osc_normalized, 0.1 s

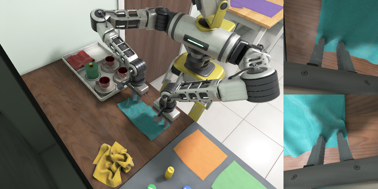R 343 -131 14, 0 0 -100, -14 -99 0, 25. L 369 51 14, 0 0 -100, -15 -99 0, 25. Base. Camera 813 236 750, -53 -38 -76, -63 78 5

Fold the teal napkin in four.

[-0.003, -0.008, 0.000, 0.000, 0.000, 0.000, 0.50, 0.001, 0.011, 0.000, -0.004, 0.001, -0.002, 0.49, 0.000, 0.000, 0.000]
